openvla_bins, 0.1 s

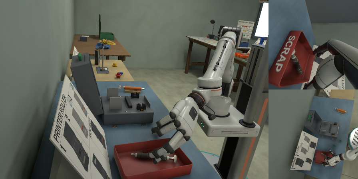R 75 185 761, -81 52 28, -9 36 -93, 136, tips 21 -15 175, 34 148 177, 9 147 178, -14 57 93, -31 55 84. Camera 527, 7 -93 -37

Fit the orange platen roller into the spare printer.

128 126 130 126 130 129 255 128 130 129 128 127 128 128 127 128 128 128 128 128 128 128
